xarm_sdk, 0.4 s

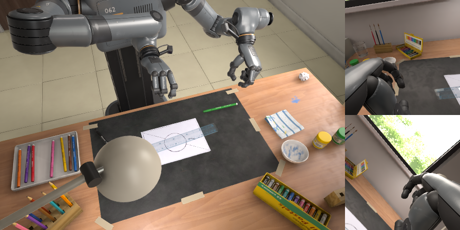R 458 -4 163, 63 -18 -76, 78 9 62, 26, tips 17 17 108, 27 75 109, 6 44 75, -13 41 66. L 456 269 118, 17 -46 -87, -97 -24 -6, 12, tips 17 -26 107, 26 -64 108, 6 -44 75, -13 -40 66. Camera 950 -175 741, -57 23 -79, 38 92 -1
right.set_servo_cartesian([457.8, -3.8, 163.3, 140.6, 11.3, 87.1])
right.set_gripper_position(229)
right.move_thumb(16.9, 17.0, 108.1)
right.move_index(26.6, 75.4, 108.8)
right.move_middle(5.6, 43.6, 74.6)
right.move_ring(-13.1, 40.6, 66.3)
left.set_servo_cartesian([455.9, 269.0, 118.3, -176.0, -29.1, -78.3])
left.set_gripper_position(103)
left.move_thumb(17.4, -25.7, 107.4)
left.move_index(25.5, -64.1, 108.4)
left.move_middle(5.6, -43.5, 74.8)
left.move_ring(-13.1, -40.3, 66.2)

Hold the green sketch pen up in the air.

right.set_servo_cartesian([442.3, -4.2, 191.0, 130.9, 15.0, 87.3])
right.set_gripper_position(232)
right.move_thumb(17.0, 17.0, 108.1)
right.move_index(26.0, 75.9, 109.6)
right.move_middle(5.6, 43.6, 74.7)
right.move_ring(-13.2, 40.6, 66.4)
left.set_servo_cartesian([450.4, 244.4, 75.9, -180.6, -13.5, -80.4])
left.set_gripper_position(98)
left.move_thumb(17.4, -26.8, 106.7)
left.move_index(25.5, -66.1, 108.4)
left.move_middle(5.6, -43.5, 74.5)
left.move_ring(-13.1, -39.4, 66.7)
